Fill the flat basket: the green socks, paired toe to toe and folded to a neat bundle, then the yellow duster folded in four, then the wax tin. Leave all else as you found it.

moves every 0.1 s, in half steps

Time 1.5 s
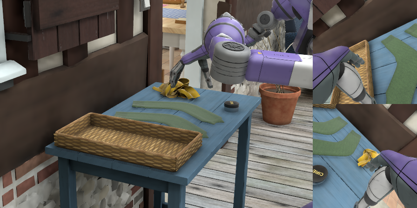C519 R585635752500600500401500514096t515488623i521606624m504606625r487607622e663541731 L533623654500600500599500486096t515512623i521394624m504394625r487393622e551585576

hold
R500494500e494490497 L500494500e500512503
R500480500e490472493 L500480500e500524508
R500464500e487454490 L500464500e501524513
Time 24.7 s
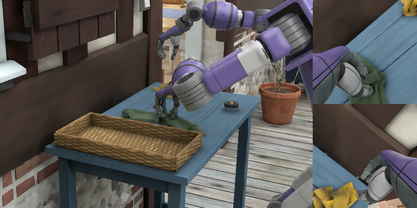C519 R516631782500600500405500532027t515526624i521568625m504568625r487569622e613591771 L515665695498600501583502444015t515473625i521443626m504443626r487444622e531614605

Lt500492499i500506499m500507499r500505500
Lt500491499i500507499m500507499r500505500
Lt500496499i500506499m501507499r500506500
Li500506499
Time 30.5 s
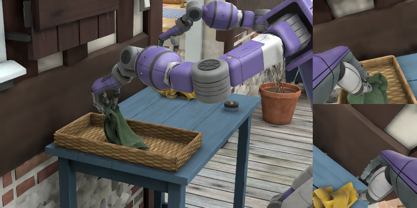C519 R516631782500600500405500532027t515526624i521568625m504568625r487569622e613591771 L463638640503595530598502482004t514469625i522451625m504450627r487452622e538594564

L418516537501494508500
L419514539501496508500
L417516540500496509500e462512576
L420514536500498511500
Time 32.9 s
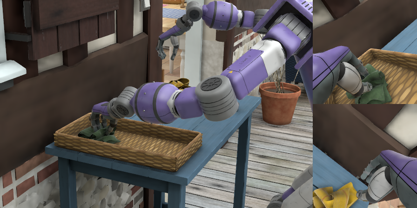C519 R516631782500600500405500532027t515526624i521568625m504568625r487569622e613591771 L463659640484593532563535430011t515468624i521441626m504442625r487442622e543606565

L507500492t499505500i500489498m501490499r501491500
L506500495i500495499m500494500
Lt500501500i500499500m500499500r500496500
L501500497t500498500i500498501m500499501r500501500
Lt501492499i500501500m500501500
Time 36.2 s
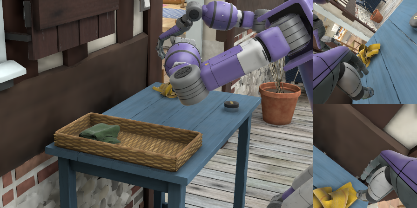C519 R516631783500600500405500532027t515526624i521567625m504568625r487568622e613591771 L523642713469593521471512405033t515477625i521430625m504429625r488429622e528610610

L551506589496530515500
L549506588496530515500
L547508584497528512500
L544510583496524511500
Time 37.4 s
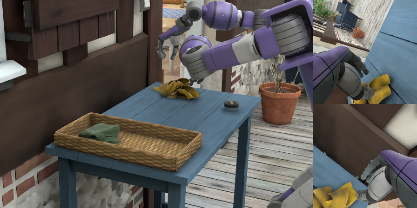C519 R516631783500600500405500532027t515526624i521567625m504568625r487568622e613591771 L544651758463589528439500421033t515477625i521430625m504429625r488429622e539604653

L500500500
hold
L500502500
L496508502
L494516501e498494501
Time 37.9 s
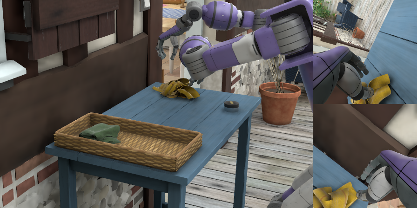C519 R516631783500600500405500532027t515526624i521567625m504568625r487568622e613591771 L543652758463589528439500421033t515477625i521430625m504429625r488429622e539604653

L494526501e496492502
L494534501e503502503
L498540501
L500540500
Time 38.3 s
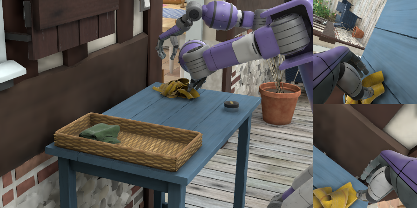C519 R516631783500600500405500532027t515526624i521567625m504568625r487568622e613591771 L542657758463589528439500421033t515477625i521430625m504429625r488429622e540605654

L499532498
L499522498
hold
hold
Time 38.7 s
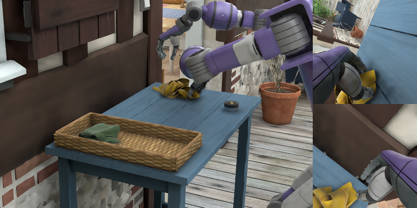C519 R516631783500600500405500532027t515526624i521567625m504568625r487568622e613591771 L542664758464589528439500421033t515477625i521430625m504429625r488429622e541607654

Lt500498500i500501500m500501500r500502500
Lt500494500i500505500m500505500r500506500
hold
Lt500495500i500505500m500505500r500506500
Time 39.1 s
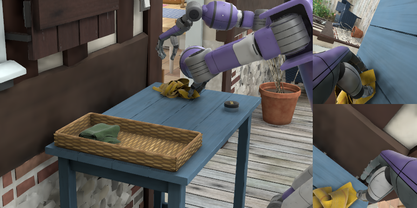C519 R516631783500600500405500532027t515526624i521567625m504568625r487568622e613591771 L542664758463589528439500421025t515473625i521433625m504433625r488434622e541607654

Lt500495500i500505500m500505500r500506500
Li500505500m500505500r500506500
Lt500495500i500506500m500505500r500506500
Lt500495500i500506500m500505500r500506500
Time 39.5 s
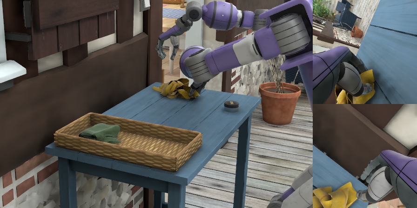C519 R516631783500600500405500532027t515526624i521567625m504568625r487568622e613591771 L542664758463589528439500421015t515468625i521438626m504438625r488440622e541607654

Lt500495500i500506500m500505500r500506500
Lt500495500i500506500m500505500r500506500
Lt500495500i500506500m500505500r500506499
Lt500494500i500507499m500505500r500506499
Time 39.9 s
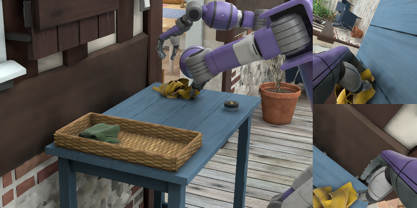C519 R516631783500600500405500532027t515526624i521567625m504568625r487568622e613591771 L542664758463589528439500421002t515462625i521446626m504445625r488448622e541607654

Lt500494500i500507499m500505500r500505500
Lt500492499i500507498m500506499
Lt500497499m500507499
Lt501489497i499507498m500504498
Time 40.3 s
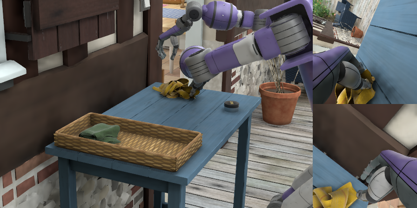C519 R516631783500600500405500532027t515526624i521567625m504568625r487568622e613591771 L542664758463589528439500421000t515463626i522449626m504448627r488453622e541607654

Lt501481494i498510496m501505497
Lt502475491i498513495m501506496
hold
hold
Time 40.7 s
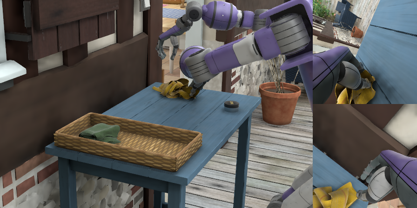C519 R516631783500600500405500532027t515526624i521567625m504568625r487568622e613591771 L542664758463589528439500421000t515461626i523449626m504448626r488453622e541607654

Lm500507496
L502494499
L503482497
L504468494
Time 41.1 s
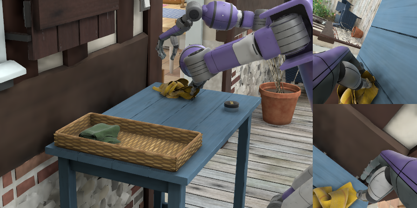C519 R516631783500600500405500532027t515526624i521567625m504568625r487568622e613591771 L543661757463589528439500421000t516461626i523449626m503450625r488453622e540607653

L507456492
L507458492
L504466494
L503482497
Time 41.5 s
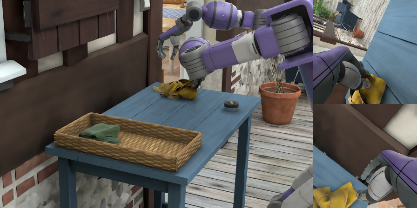C519 R516631783500600500405500532027t515526624i521567625m504568625r487568622e613591771 L544653756463589528439500421000t516461626i523449626m503450625r488453622e537604651

L504494498
hold
L500500500
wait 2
R500502496 L506494489498496496500
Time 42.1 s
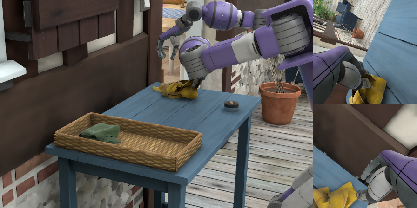C519 R516631783500600500405500532027t515526624i521567625m504568625r487568622e613591771 L544652755464589528439500421000t516461626i523449626m503450625r488453622e537603651

R500502491 L512486473495494494500
R500504485 L518478452492490488500e476492467
R502504479 L526470436489486481500e472490458
R502506475 L528466426486482478500e472492453
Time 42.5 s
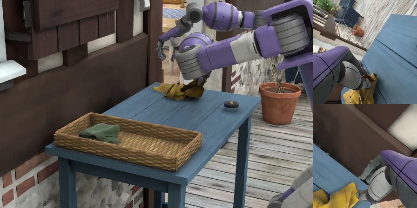C519 R516632779500600500405500532027t515526624i521567625m504568625r487568622e613592771 L549647743471594519446501416000t516461626i523449626m503450625r488453622e532602644

R502508475 L528464421486482478500e473492451
R501508473 L520462418486484480500
R501506473 L508460420489486481500
R505514467500504500500 L493458417489488481500
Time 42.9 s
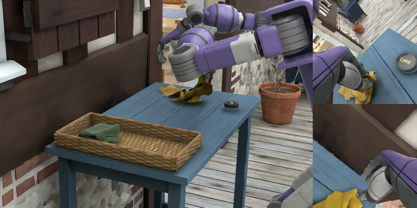C519 R516634773500600500406500533027t515526624i521567625m504568625r487568622e614593771 L553639725484598508457501410000t516461626i523449626m503450625r488453622e527600632

R507522457500508500500 L482456416490490483500
R512530449499512498500 L477456416492492482500
R515538441499516498500 L474458419493492484500
R517540440498516496500 L478464433494494487500
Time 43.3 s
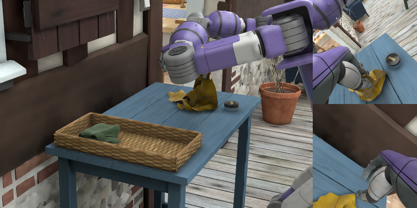C519 R518640763501600500409501541027t515526624i521567625m504568625r487568622e614597770 L549631709494600503462501407000t516461626i523449626m503450625r488453622e523597616

R516542438498516496500e491520491 L482472447495494489500
R513540441499516498500e488518488 L490484469497496493500e496484471
R513536446499516498500 L496492486
R512528459499512498500 L497498497497500499500
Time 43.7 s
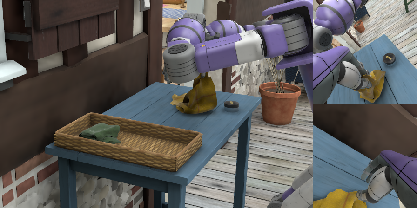C519 R522649750503600499415503552027t515526624i521567625m504568625r487568622e612602767 L547626701500600501465501406000t516461626i523449626m503450625r488453622e522594609

R507518473499508498500
L500500500
R500502496
hold
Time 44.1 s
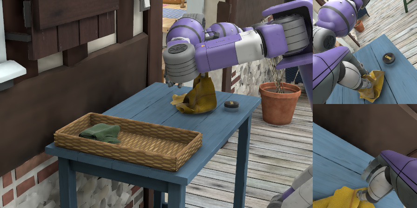C519 R523651747503600498417504555027t515526624i521567625m504568625r487568622e611604766 L547626701500600500465500406000t516461626i523449626m503450625r488453622e522594609

hold
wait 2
R502508495500494500500
R501518488500486500500
R501530482500480500500
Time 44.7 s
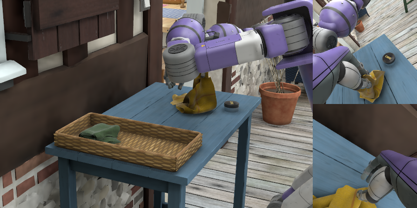C519 R523653745503600498414504551027t515526624i521567625m504568625r487568622e612604766 L547626701500600500465500406000t516461626i523449626m503450625r488453622e522594609

R503538477500474500500
R504540474500472500500
R500538476498474501500
R501534482498480501500
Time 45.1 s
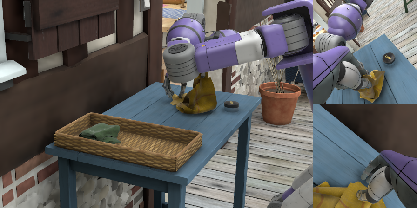C519 R523660741504600499406504535027t515526624i521567625m504568625r487568622e613607765 L547626701500600500465500406000t516461626i523449626m503450625r488453622e522594609

R502528490500490500500
R500518496500496500500
R499512498
R500506500
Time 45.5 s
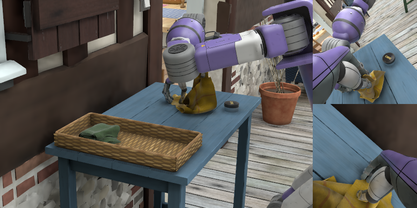C519 R523665739504600499404504527026t515526624i521567625m504568625r487568622e614609765 L547626701500600500465500406000t516461626i523449626m503450625r488453622e522594609

hold
hold
Rt500501500m500500501
Ri500501500m500501501r500499500
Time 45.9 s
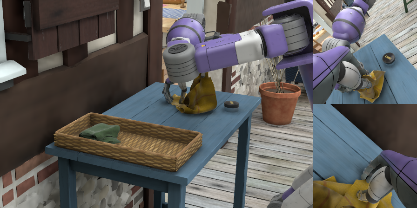C519 R523665739504600499404504527026t515526624i521567625m504567625r487568622e614609765 L547626701500600500465500406000t516461626i523449626m503450625r488453622e522594609

Rt500505500i500496500m500496500r500494500
Rm500495500
Rt500505500r500494500
Rt500505500i500496500m500496500r500494500
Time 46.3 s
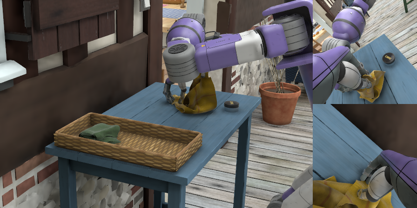C519 R523665739504600499404504527020t515529625i521563625m504563625r487562622e614609765 L547626701500600500465500406000t516461626i523449626m503450625r488453622e522594609

Rt500505499i500496500m500496500r500494500
Rt500506499i500496500m500496500r500494500
Rt500506499i500496500m500495500r500494500
Rt500505500i500496500m500495500r500494500
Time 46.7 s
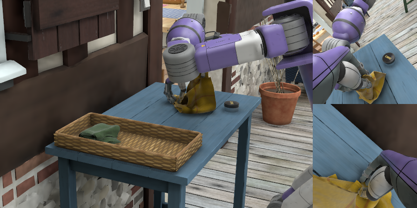C519 R523665739504600499404504527012t515532624i521559625m504559625r487554622e614609765 L547626701500600500465500406000t516461626i523449626m503450625r488453622e522594609

Rt500505500i500496500m500495500r500494499
Rt500505500i500495500m500495500r500494499
Rt500506500i500495500m500495500
Rt501507500i500495500m500495500
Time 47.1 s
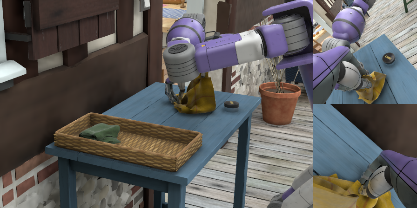C519 R523665738504600499404504527003t514535625i521554626m504553626r487547621e614609765 L547626701500600500465500406000t516461626i523449626m503450625r488453622e522594609

Ri500495499m500494499
Rt501503499i500494499
Rt501510497i499496499m500499499
Rt502517495i499493498m500498499
